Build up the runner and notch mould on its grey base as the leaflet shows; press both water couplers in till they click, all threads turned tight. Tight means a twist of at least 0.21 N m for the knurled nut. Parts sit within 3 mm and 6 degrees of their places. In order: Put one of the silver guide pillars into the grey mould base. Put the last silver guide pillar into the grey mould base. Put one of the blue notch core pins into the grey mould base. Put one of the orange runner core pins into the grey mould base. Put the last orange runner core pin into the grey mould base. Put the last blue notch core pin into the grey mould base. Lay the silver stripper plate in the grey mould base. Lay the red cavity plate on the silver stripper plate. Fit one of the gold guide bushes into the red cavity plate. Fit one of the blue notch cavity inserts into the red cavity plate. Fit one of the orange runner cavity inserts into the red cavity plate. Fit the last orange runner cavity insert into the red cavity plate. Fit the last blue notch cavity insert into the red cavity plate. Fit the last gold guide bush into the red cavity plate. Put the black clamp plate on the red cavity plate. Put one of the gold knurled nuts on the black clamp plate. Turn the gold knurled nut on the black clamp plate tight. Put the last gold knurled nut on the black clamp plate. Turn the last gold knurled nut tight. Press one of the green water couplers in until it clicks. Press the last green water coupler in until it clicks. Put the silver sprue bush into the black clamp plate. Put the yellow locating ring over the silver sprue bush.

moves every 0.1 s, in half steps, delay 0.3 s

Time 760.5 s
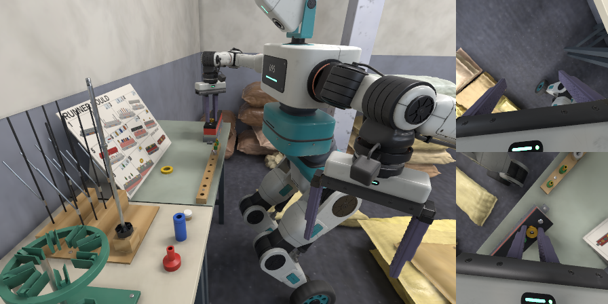C526 R479589514500600500409500459027e505528585 L552585326500600500416500555128e622540344

hold
R500498500500500500500
R500498500500500500511
hold
hold
hold
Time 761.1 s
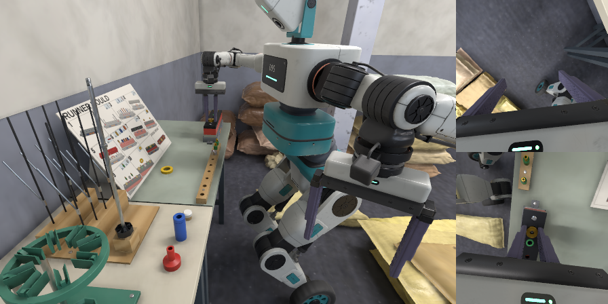C526 R479589514500600500400500506027e505527585 L552585326500600500416500555128e622539344

R500500500500492500500
R500500500500454500500
R502502500500414500500
R500502500500396500500
R500500500500392500500e500496502
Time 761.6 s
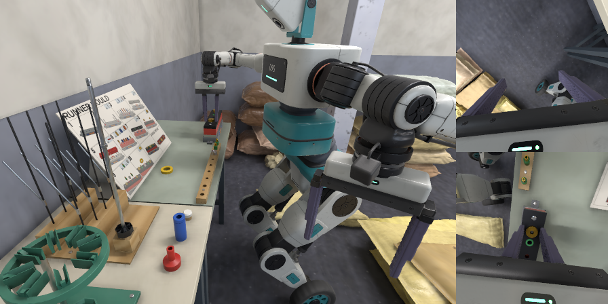C526 R479589514500600500400500503038e505527585 L552585326500600500416500555128e622539344

R500500500500392500500
R500500500500392502500
R500500500500392500500
R500500500500392500500
R500500500500392500500
